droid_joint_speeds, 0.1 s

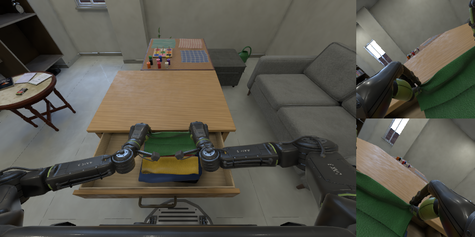R joints 57 36 -102 119 -20 -79 101, 468 -67 791, 52 9 -85, 84 8 53, 0, tips 15 37 124, 22 51 126, 8 49 125, -12 47 122, -28 49 109. L joints 35 51 -77 123 -25 -65 89, 461 148 787, 52 -7 -85, -85 7 -52, 0, tips 16 -38 124, 21 -54 126, 3 -52 126, -12 -47 122, -28 -49 109. Torso joints 368. Base. Head 0 50. Camera 99 1 1332, 64 0 -77, 0 -100 0

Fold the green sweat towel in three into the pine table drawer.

[-0.18, 0.01, -0.13, 0.05, -0.50, -0.19, 0.06, 1.00, 0.000, 0.000, 0.000, 0.000, 0.000, 0.000, 0.000, 0.000, 0.000, 0.000, 0.000, 0.000, 0.000, 0.000, 0.000, -0.26, 0.05, -0.03, 0.03, -0.59, 0.01, 0.29, 1.00, 0.000, 0.000, 0.000, 0.000, 0.000, 0.000, 0.000, 0.000, 0.000, 0.000, 0.000, 0.000, 0.000, 0.000, 0.000, 0.000, 0.000, 0.000, 0.00, 0.00, 0.00]
